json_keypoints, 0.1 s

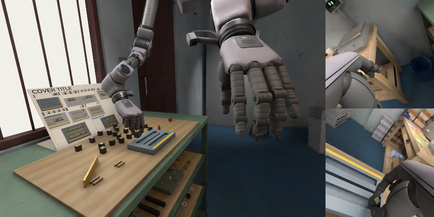R 324 -314 74, 0 0 -100, 57 82 0, 6, tips 14 33 124, 22 62 125, 5 45 63, -12 42 56, -28 39 51. L 623 -38 218, 0 0 -100, -100 0 0, 96, tips 15 12 123, 26 -105 124, 5 -106 125, -16 -106 122, -40 -102 103. Base. Camera 890 -128 292, -97 -12 -21, -12 99 -5
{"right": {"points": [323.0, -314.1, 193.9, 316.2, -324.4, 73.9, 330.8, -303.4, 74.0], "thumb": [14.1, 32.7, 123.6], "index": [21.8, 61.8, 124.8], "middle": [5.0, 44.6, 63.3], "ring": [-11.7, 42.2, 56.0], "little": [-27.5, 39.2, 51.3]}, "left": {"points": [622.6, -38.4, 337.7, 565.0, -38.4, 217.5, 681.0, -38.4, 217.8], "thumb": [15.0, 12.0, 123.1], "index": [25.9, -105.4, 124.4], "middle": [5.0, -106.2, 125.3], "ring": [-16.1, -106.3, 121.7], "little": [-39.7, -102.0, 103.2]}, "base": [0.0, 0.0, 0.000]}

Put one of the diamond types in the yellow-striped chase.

{"right": {"points": [328.7, -314.0, 189.9, 322.9, -321.7, 69.9, 333.8, -304.9, 69.9], "thumb": [15.9, 43.6, 120.2], "index": [20.8, 51.1, 121.3], "middle": [5.0, 44.8, 62.9], "ring": [-11.6, 42.4, 55.8], "little": [-27.3, 39.4, 50.9]}, "left": {"points": [621.5, -38.3, 336.8, 563.5, -38.3, 216.8, 679.5, -38.3, 216.8]}, "base": [0.0, -0.1, 0.000]}
